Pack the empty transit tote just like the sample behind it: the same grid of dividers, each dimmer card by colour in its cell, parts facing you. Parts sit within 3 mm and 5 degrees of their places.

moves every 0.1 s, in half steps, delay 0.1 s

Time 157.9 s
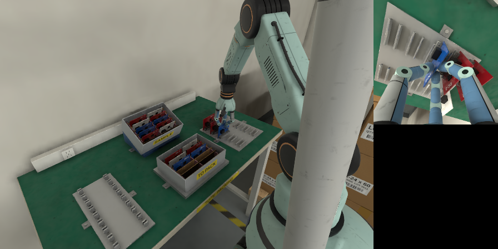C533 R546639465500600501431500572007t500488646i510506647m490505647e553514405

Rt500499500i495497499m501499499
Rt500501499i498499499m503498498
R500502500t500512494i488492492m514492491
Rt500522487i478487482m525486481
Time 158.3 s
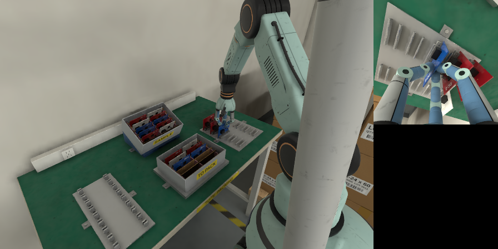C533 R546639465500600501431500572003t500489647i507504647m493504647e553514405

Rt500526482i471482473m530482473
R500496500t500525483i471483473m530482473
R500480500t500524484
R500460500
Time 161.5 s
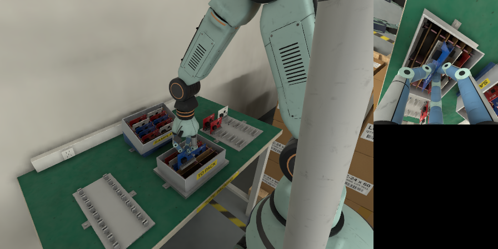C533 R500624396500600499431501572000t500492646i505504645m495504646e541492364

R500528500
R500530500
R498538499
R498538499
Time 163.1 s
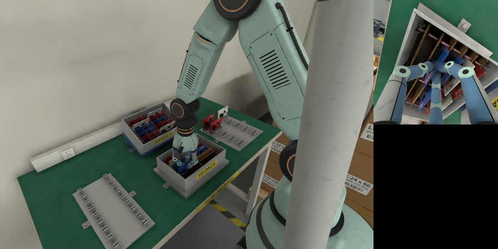C533 R499640396500600499431501572012t500484646i511507646m489507646e531500372

Rm497501501
hold
Ri501501501
hold
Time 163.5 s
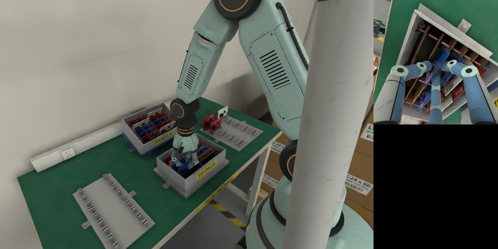C533 R500640396500600499431501572018t500482646i515509646m486509646e531500372

hold
R500484500
R501464503m499500500
R504450509
R512448520
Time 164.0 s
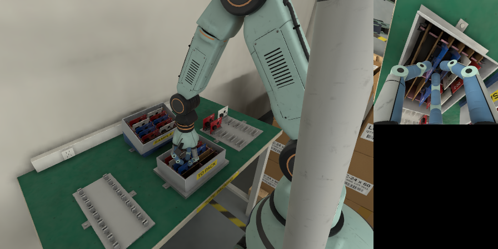C533 R500634396500600499431501572019t500482646i515509647m485509647e533497370

R524466548
R536488575
R542500590
R544502593
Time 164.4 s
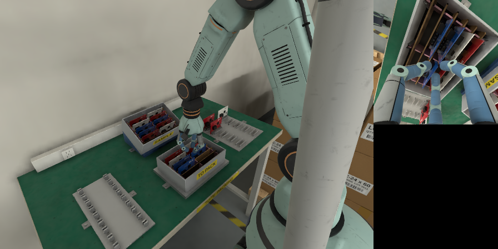C533 R506628408500600499431501572019t500482646i515509647m485509647e539495370

R546502594
R546502594
R544502593
R546502594
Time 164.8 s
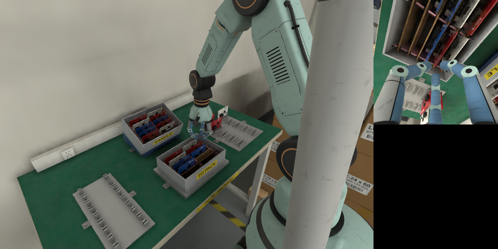C533 R516629429500600499431501572019t500482646i515509647m485509647e542498380

R544502593503502499500
R546502594
R544502593
R544502593
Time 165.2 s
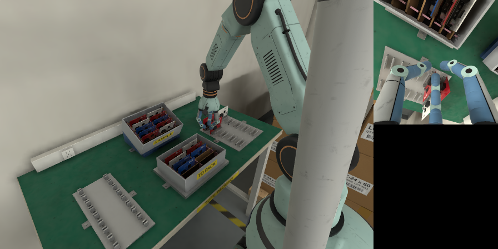C533 R526629450499600499431500573019t500482646i515509647m485509647e545504391

R545500592
R543500588
R535502572
R525502550
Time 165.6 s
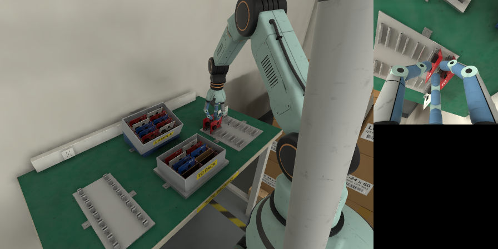C533 R535629469499600499431500573019t500482646i515509647m485509647e548512402

R511500525
hold
R500500500
hold
R500502500
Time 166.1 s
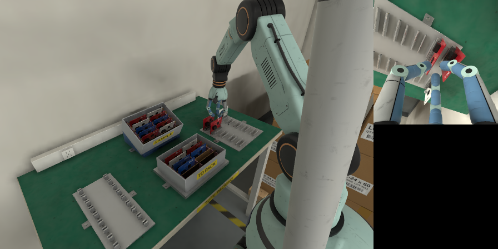C533 R537629474500600500431500573019t500482646i515509647m485509647e550516405

R498514499
R498528499
R498534499
R500532500
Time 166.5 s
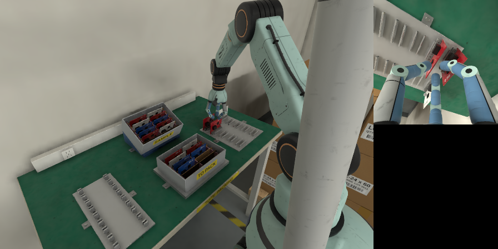C533 R537633474500600500431500573019t500482646i515509647m485509647e550517406

R500526500
R500522500t500504500i495497500m504498500
R500514500
R500506500t500504500i495497499m504497500
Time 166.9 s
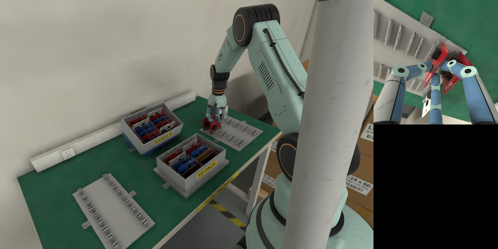C533 R537639474500600499431500573015t500485646i513508647m486508647e549520409

R500502500t500504501i495497500m505497500
Rt500504500i495497500m505497500
Rt500505500m505497500
Rt500501500i495497500m505497500
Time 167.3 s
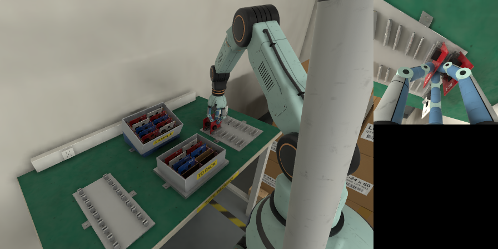C533 R537639474500600500431500573004t500489647i508505647m491505647e549521409

Rt500505497i493495496m506496496
Rt500515491i481488486m518489486
Rt500524484i472483474m528484475
Rt500525483i470482471m530483473
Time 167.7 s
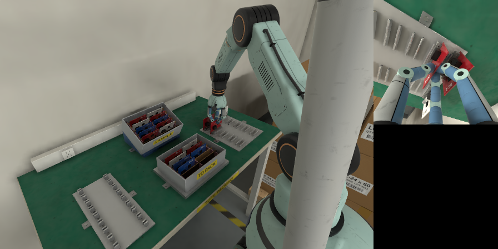C533 R537639474500600500431500573000t500490646i505503647m494503646e549521409

R500498500i471483472
R500484500
R500464500
R500438500501500498500i471483473
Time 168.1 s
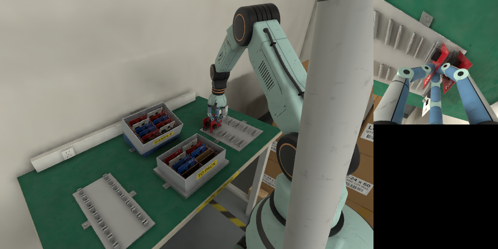C533 R537637474500600500431500573000t500491646i504503646m494503646e549520408

R499418497
R495414484
R489422466
R480448441
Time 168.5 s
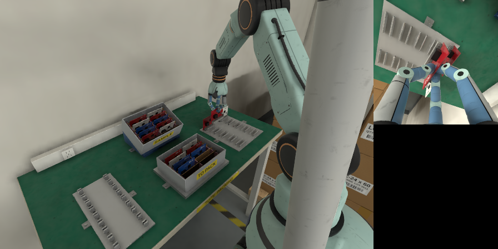C533 R536620472500600501431500573000t500491646i504503646m494503646e550511401

R473476416
R468492405
R468498405497498501500
R468500405
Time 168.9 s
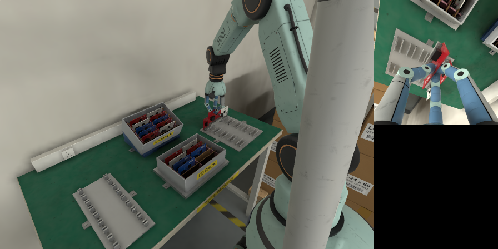C533 R530615453500600501431500573000t500491645i504503646m494503646e549501388

R469502407499500502500
R468502402
R469502403497500501500
R470510406
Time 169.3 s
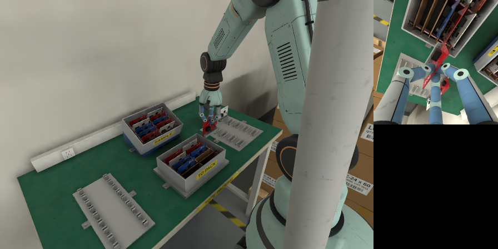C533 R523615432500600501431499572000t500491645i504503646m494503646e549494375

R471518413
R476518432
R483518452
R493512476
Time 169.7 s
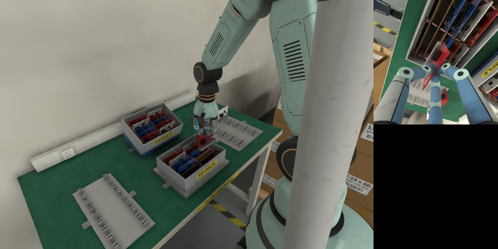C533 R518619415500600500431500572000t500491645i504503646m494503646e548491367

hold
hold
R500498500499500502500
hold
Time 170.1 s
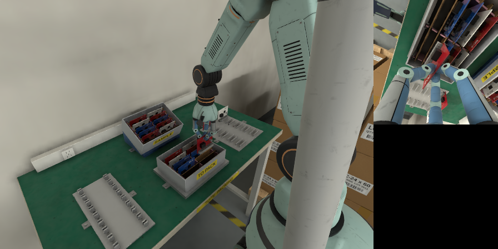C533 R517620413500600499431500572000t500491645i504503646m494503646e548491367

R500500500
hold
R496502503497496501500
R495506502496494503500
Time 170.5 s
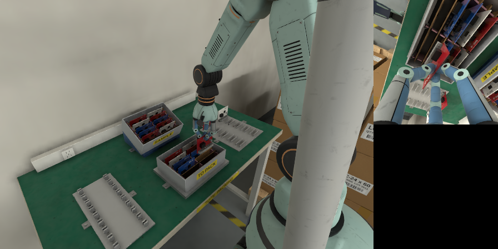C533 R517620413499600499431500572000t500491645i504503646m494503646e548490367

R495512502
R497518501
R500526500
R500532500
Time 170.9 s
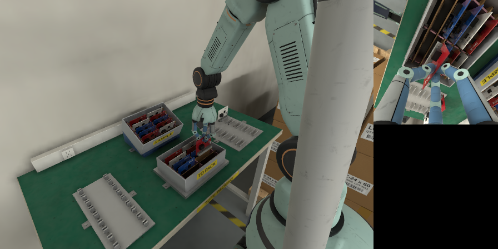C533 R516623413498600498429500570000t500491645i504503646m494503646e547492369

R500532500
R500528500
R501532498
R499536497
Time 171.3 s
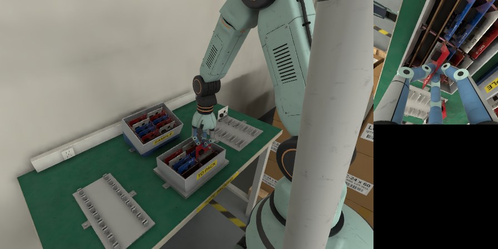C533 R516630414498600498429500570000t500491645i504503646m494503646e544495374

R498538499
R500534500
R500522500
R500510500
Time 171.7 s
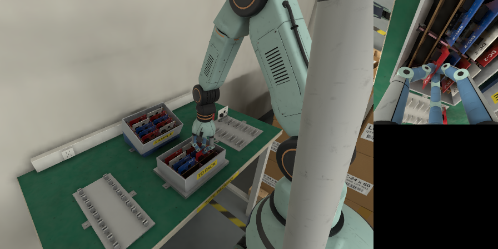C533 R516638413498600497429501570000t500491645i504503646m494503646e540499379

R500506500
R500506500t500519489i477486481m523487482
R500506500t500507497i491495495m509495495
Rt500499500i501500500m499500500
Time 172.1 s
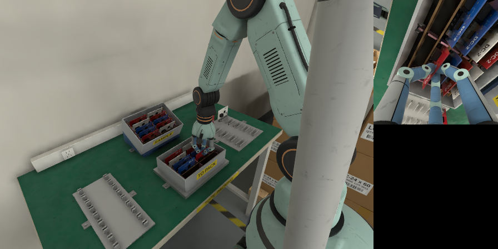C533 R516639413498600498429500570000t500491646i504503646m494503646e539500380

Rt500497500i502501500m497501500
R501500498t500496499i504502499m496502499
Rt500492500i508504500m494504500
Ri508504500m494504500
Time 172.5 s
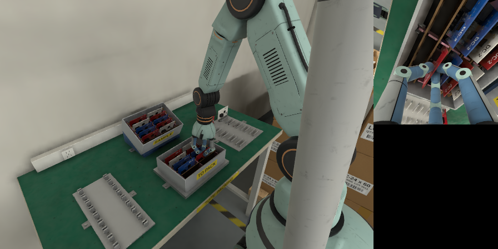C533 R516640413498600498429500570006t500486646i508505646m491505646e539500380

Rt500498501
Rt500501500
Rm499501501
hold
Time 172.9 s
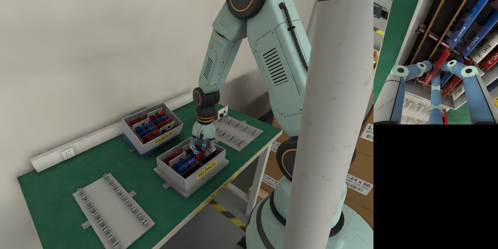C533 R516639413498600498429500570018t500482647i514509646m486508646e539500380

hold
hold
Rm499500500
hold
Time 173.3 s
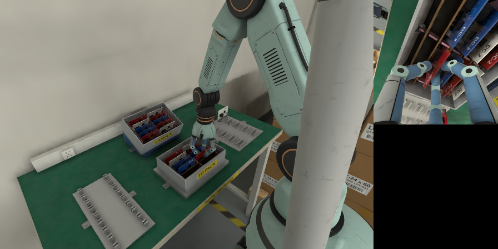C533 R516639413498600498429500570018t500483646i515509646m485509647e539500380

hold
R500484500
R502466501
R503450506
R504446518
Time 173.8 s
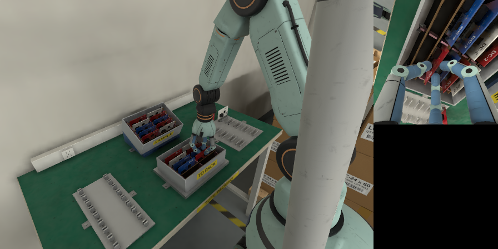C533 R516636413498600498429500570019t500483646i515509646m485509646e541498378

R507464545
R512486573
R515500593501502498500
R514502597
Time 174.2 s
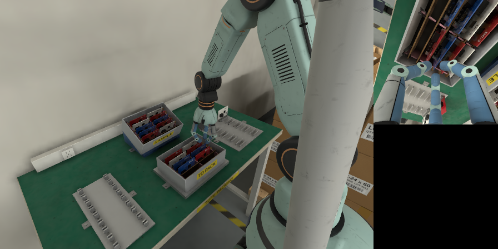C533 R518628423498600498429500570019t500483646i515509646m485509646e544496377

R515502596
R518502599
R517502601504502497500
R516502598
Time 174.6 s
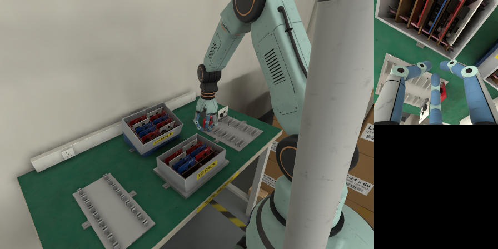C533 R522628444498600498430500571019t500483646i515509646m485509646e544503389

R516502598
R515502600
R515502596503502499500
R516502594
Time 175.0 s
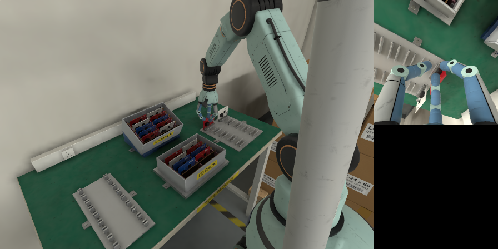C533 R525629466499600499430500572019t500483646i515509646m485509646e545513401

R514502574
R508502551503500499500
R502500524
R501500507
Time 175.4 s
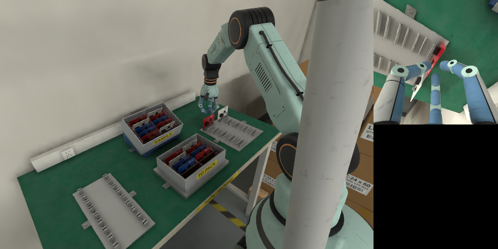C533 R528629482500600499431500572019t500483646i515509646m485509646e546523410

hold
hold
R501516498
R500530496
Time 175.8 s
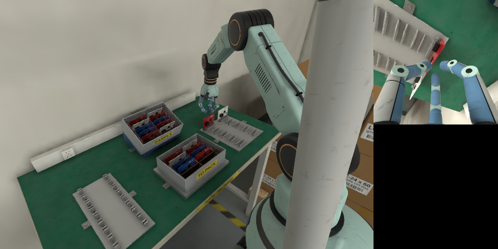C533 R528629483500600500431500572019t500483646i515509646m485509646e546523410

R499534497
R500530500
R500526500
R500522500t500505500i496498500m504498500
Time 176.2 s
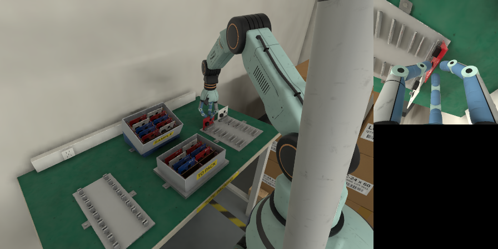C533 R528636483500600500431500572019t500483646i515509646m485509646e546526412

R500514500
R500506500t500505500i496498500m504498500
Rt500505500i496497500m504498500
Rt500504500i496497500m504498500
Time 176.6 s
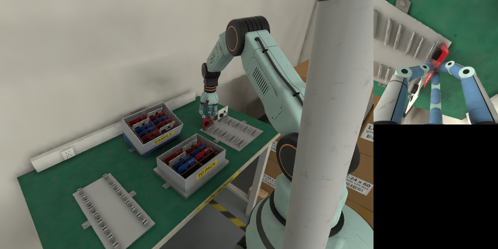C533 R528639483500600500431500572009t500488646i511507646m488507647e545528413

Rt500505500i496497500m505497500
Rt500499500i500499500m505497500
Ri501500499m505496499
Rt500507497i492495496m507495496
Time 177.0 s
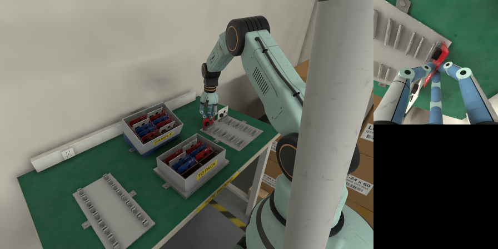C533 R528639483500600500431500572004t500489647i509505647m492505648e545528413

Rt500518491i480488487m518489486
Rt500526484i471483476m527484475
R500498500t500526482i470482473m529482472
R500482500t500526482
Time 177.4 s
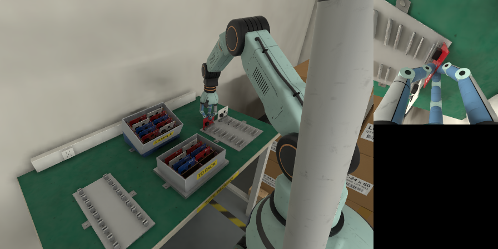C533 R528639483500600500431500572000t500492646i506504645m495504646e545528413

R500460500i471483474m528483473
R501432498
R498412495
R494412478
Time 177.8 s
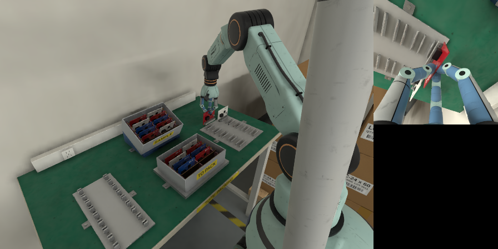C533 R528628483500600500431500572000t500492646i505504645m495504646e546523410

R489424455
R479452427t500525483
R473482405
R471496397
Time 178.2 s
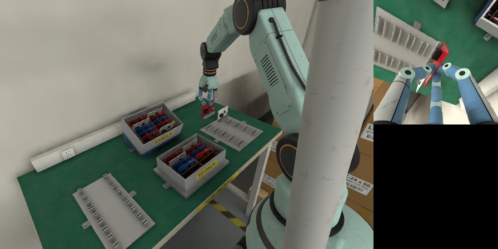C533 R525615471500600501431499572000t500492646i505504645m495504646e547511399

R470500394
R471500397
R472500398
R472500398
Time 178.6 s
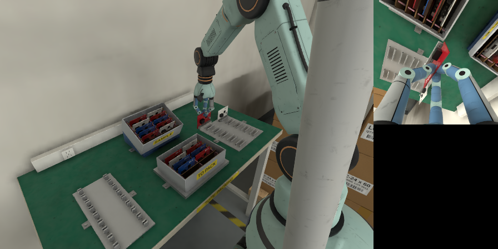C533 R518614447500600501431499572000t500492646i505504645m495504646e545500385

R471500397497500501500
R470500398
R471500397
R471500397
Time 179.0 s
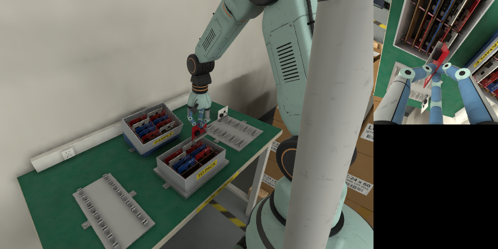C533 R512615424500600501431500572000t500492646i505504645m495504646e546493372

R469502396
R471508399496500503500
R472516402
R478520421
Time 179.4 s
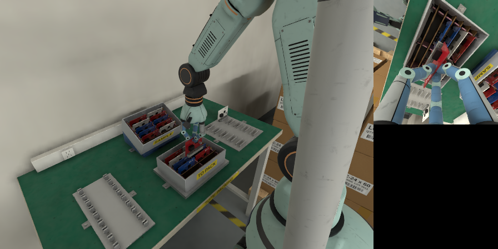C533 R506616402500600500431500572000t500492646i505504645m495504646e548489362

R485520448
R491512475
hold
hold
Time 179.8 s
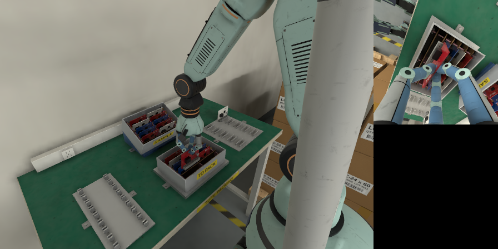C533 R503619392499600499431500572000t500492646i505504645m495504646e547489359

R500500500
hold
R503502499498500499500
R507506499497498498500
R505512498
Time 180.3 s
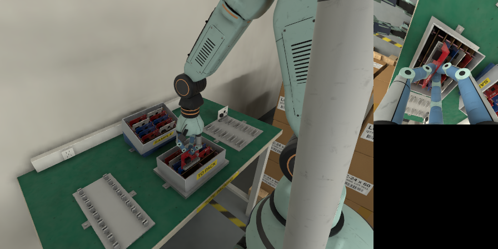C533 R503619392500600499431501572000t500492646i505504645m495504646e546489359

R503518499
R500526500
R500532500
R500532500
